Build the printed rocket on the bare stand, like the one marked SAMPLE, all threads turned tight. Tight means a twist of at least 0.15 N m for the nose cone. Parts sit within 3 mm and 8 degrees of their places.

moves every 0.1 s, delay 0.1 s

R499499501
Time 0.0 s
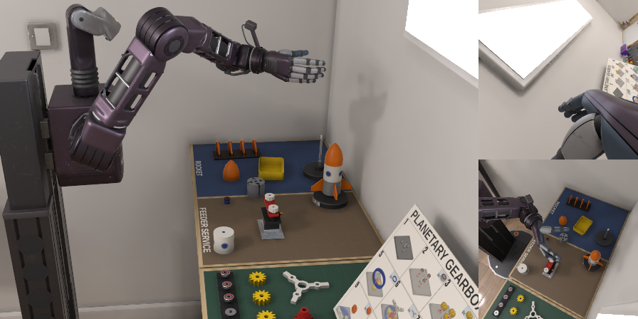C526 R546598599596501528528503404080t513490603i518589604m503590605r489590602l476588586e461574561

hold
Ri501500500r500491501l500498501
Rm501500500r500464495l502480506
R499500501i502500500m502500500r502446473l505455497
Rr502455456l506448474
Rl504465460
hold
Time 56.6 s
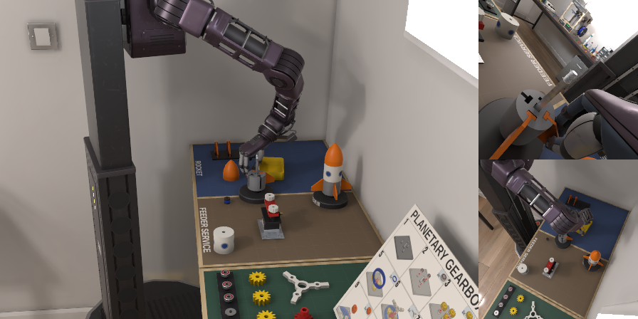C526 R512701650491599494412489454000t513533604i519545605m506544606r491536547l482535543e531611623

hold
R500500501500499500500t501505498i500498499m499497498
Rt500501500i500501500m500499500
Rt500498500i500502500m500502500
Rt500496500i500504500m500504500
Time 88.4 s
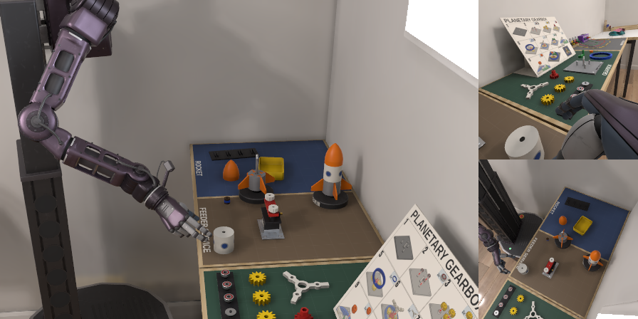C526 R479696566569568524533500406076t512495604i520583606m505584605r492534555l482533550e383633582

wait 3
R501499502
hold
hold
R501500501
hold
hold
R506504503
R512510505
R519515507
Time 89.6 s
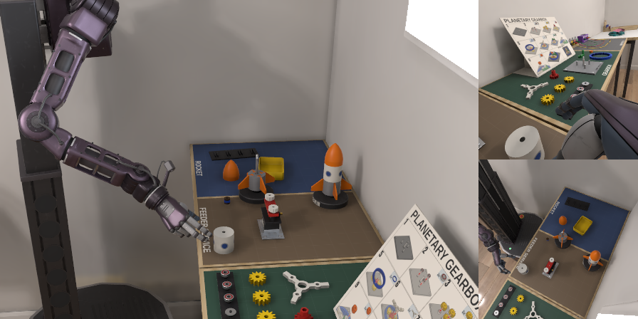C526 R480696567570568524533500406076t512495604i520583606m505584605r492534555l482533550e384634582

R522517508
R522517508
R520516508
R516514507
R512510506
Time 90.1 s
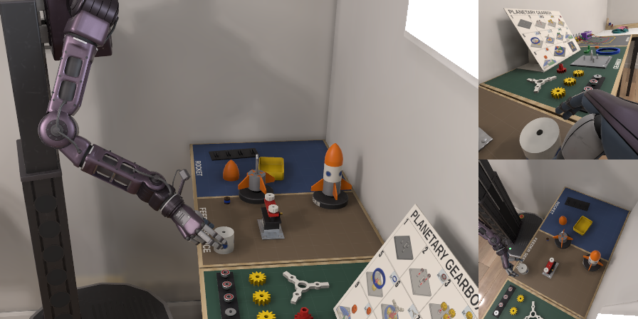C526 R488703569570568524533500406076t512495604i520583606m505584605r492534555l482533550e394641588

R507506504501500500500
hold
hold
hold
R500499501
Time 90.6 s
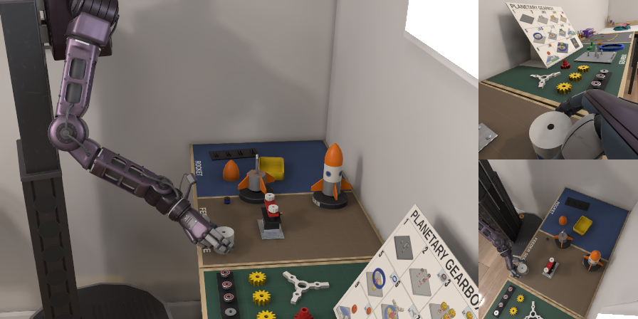C526 R493707571570567525533501406076t512495604i520583606m505584605r492534555l482533550e398643590

hold
Rt500505500i499497499m500495500
hold
Rt500505500i500497499m500495500
Rt500505500i500495500m500495500
Rt500505500i500494500m500495500
Rt500505500i500493500m500495500
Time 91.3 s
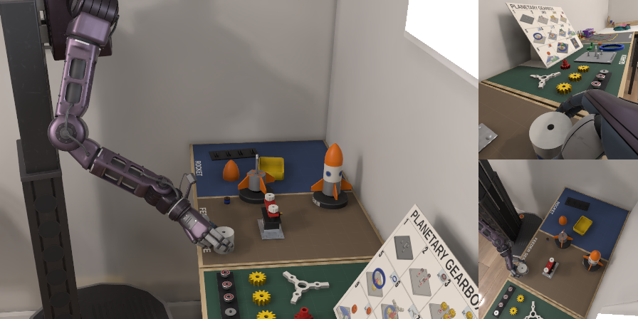C526 R493707571570567525533501406065t513500605i520579605m505578605r492534555l482533550e398643590

Rt500505500i500494500m500495500
Rt500505500i500494500m500495500
Rt500505500i500494500m500495500
Rt500504500i500495500m500495500
Rt500499500i500500501m500495500
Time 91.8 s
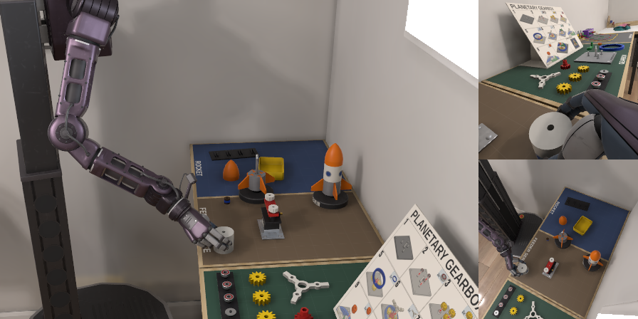C526 R493707571570567525533501406051t513507605i520570605m505571605r492534555l482533550e398643590

Rt500501500i500499500m501500500
Rt501517498i499492499m500494499r500500499l500500499
Rt502535492i499483497m500486496r500500497l500500498
Rt504544485i498478495m499480493l501500498
Rt504542486l501501498
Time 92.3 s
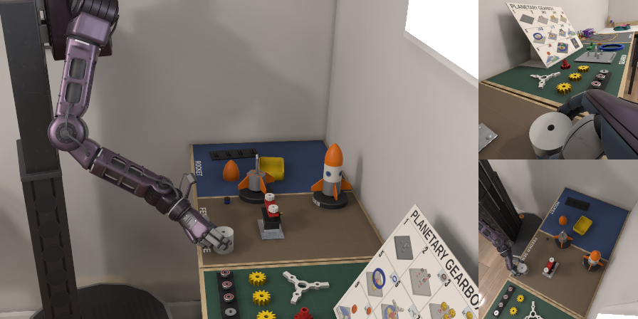C526 R493707571570567525533501406045t513510604i520567605m505568605r492534554l482533549e398643590

R500495501t504542485i498476495m499477493r500500498l501501498e499496492
R500488501i498476494r500500498
R502479504499498500500m500478493r500500498l500500498
R504471509499496500500
R507464519500491500500t504543484r500500498l500500498
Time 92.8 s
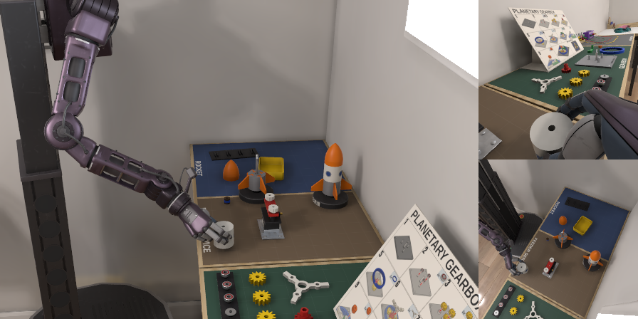C526 R493702572569568525534500406044t512510605i520566605m505567605r492534551l483533546e397640586

R511460529500486500500e502476463
R514457536500482500500
R515457539500481500500r499501498l500501499
R515458540501481500500
R515459542501480500500e528472467
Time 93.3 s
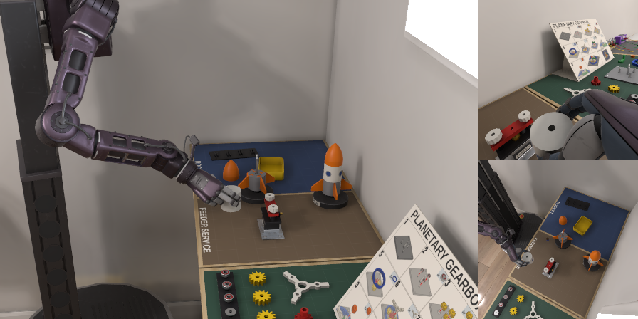C526 R498682587561568541556500417044t512510605i520566605m505567605r492535548l482534544e398630570

R516463544500478500500
R518468547500477500500
R521476551500475500500t505543484r500501499l500501499
R522484555501474500500
R522493555500473500500
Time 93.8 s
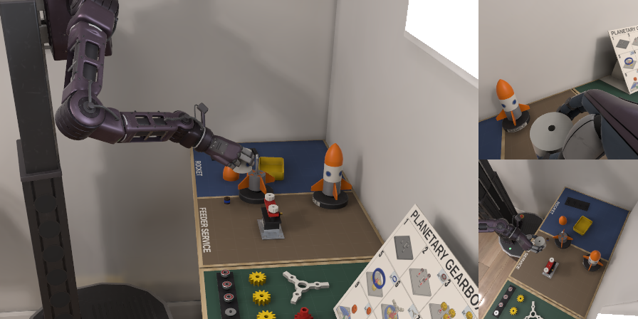C526 R505668607544568559580500440044t512510605i520566605m505567605r491535547l482535543e415619558

R522501556500473500500
R521506552500475500500
R519509547500477500500
R515507537500482500500
R511505527500487500500
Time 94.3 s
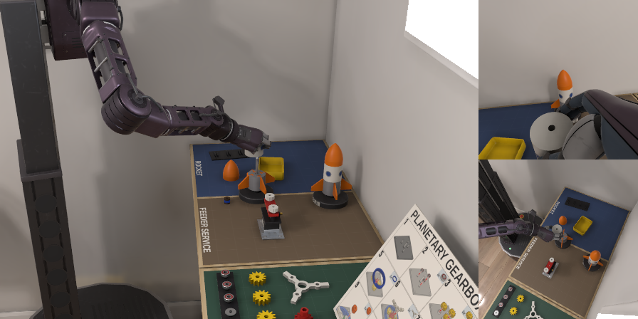C526 R514669634514568572598501481044t513510605i520566605m505567605r491536547l482535543e439616561

R506503517500492500500
R503501508
hold
hold
hold
hold
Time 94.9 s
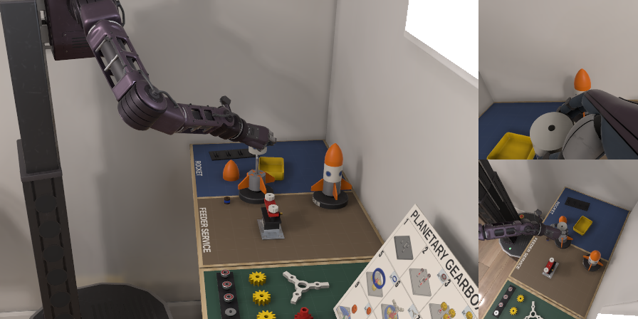C526 R517670640507568573600501490044t513510605i520566605m505567605r491536547l482535543e448615565

R499500501
R498500501
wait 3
R499504501498500500500
R500508502496500501500
R500510502
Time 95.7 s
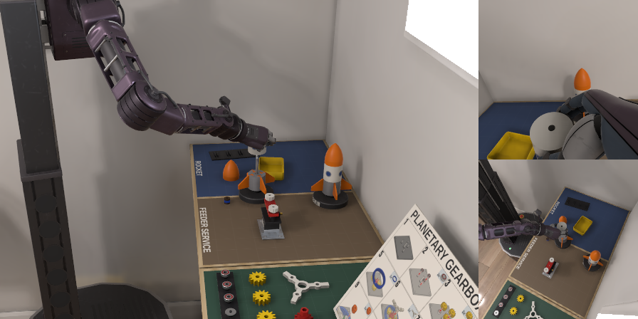C526 R516670640507568573600501490044t513510605i520566605m505567605r491536547l482535543e448616565

R500508501
R500507500
R499506501
R499505501
hold
